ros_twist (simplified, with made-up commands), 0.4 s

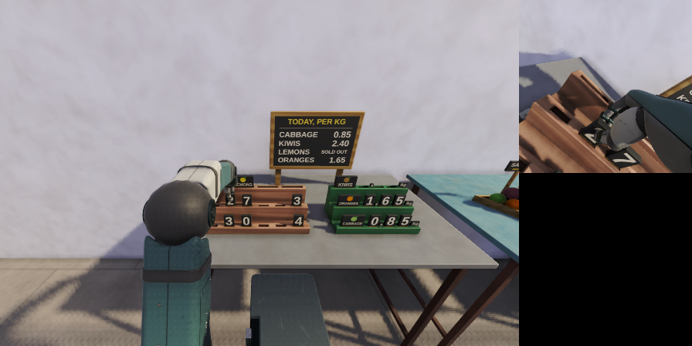R 65 -634 132, -1 -10 -99, 0 -99 10, 7, tips 15 36 124, 24 58 125, 7 58 125. Base. Head -90 28. Camera -60 82 630, 0 -88 -47, -100 0 0

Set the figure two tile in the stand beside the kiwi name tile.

twist: {linear: {x: 0.000, y: 0.000, z: 0.070}, angular: {x: 0.00, y: 0.00, z: 0.00}}
gripper: {position: 0.000}
thumb: {thumb_x: 0.000, thumb_y: 0.000, thumb_z: 0.000}
index: {index_x: 0.000, index_y: 0.000, index_z: 0.000}
middle: {middle_x: 0.000, middle_y: 0.000, middle_z: 0.000}
cmd_vel: {linear: {x: 0.000, y: 0.000}, angular: {z: 0.000}}
head: {pan: 0.00, tilt: 0.00}
